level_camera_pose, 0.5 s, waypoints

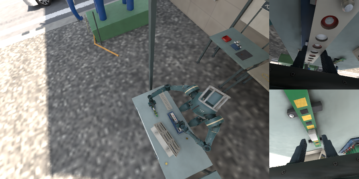R 93 1700 496, 23 79 -57, 93 0 38, 40. L 393 1660 287, -23 79 57, -93 0 -38, 36. Base. Camera 1743, -11 89 44, 99 12 0
R523925374523579443593500538040 L598915322477579557407500462036 B500500500

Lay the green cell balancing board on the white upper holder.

R524927373523579443593500538040 L598915322477579556408500462027
